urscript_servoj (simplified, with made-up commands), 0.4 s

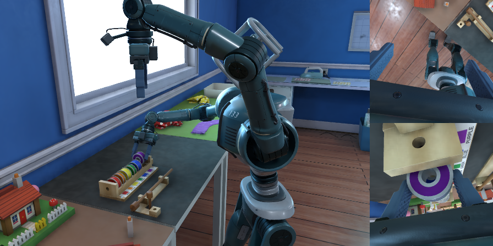R joints 33 65 -35 91 102 -66 124, 494 -326 81, 28 58 -76, -90 43 -1, 62. L joints 159 24 -137 65 -33 111 -155, 420 233 531, 0 0 -100, 0 -100 0, 110. Torso joints 480. Base. Camera 356 1055 694, -6 -95 -31, -100 7 -1
right: servoj([0.5721, 1.1372, -0.6084, 1.5905, 1.7722, -1.1470, 2.1578])
right: rq_move(111)
left: servoj([2.7788, 0.4107, -2.3951, 1.1380, -0.5824, 1.9310, -2.7011])
left: rq_move(0)
set_torso([0.480])
set_base([0.000, 0.000, 0.0000])

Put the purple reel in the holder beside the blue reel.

right: servoj([0.5424, 1.1159, -0.6172, 1.5624, 1.7619, -1.1172, 2.1231])
right: rq_move(123)
set_base([0.000, 0.000, -0.0002])
